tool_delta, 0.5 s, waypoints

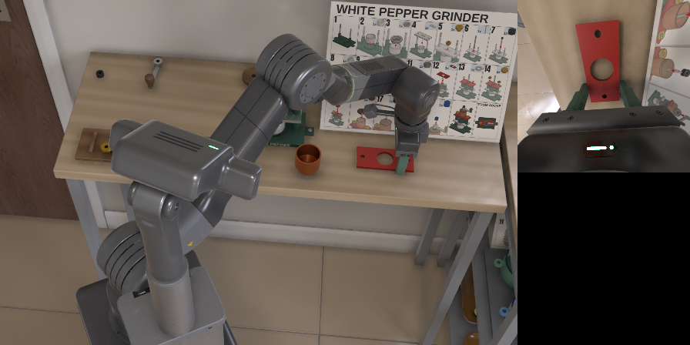R 335 1359 1049, 0 100 0, 10 0 100, 57. Base. Camera 1372, 1 80 59, 100 -1 0

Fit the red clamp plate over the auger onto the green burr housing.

R501501491500501499490 B500500500
